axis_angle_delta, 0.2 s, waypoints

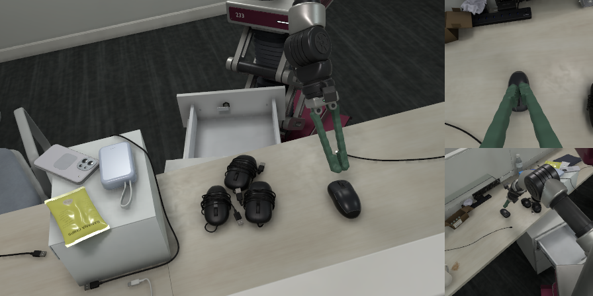R 670 476 852, 36 46 -81, 78 -62 0, 0. Camera 1297 636 1514, -58 -44 -69, -51 85 -11

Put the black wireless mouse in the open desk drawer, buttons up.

position: -0.1 0.8 -0.9; rotation: 0.33 0.87 0.36 0.5; gripper: 8.0
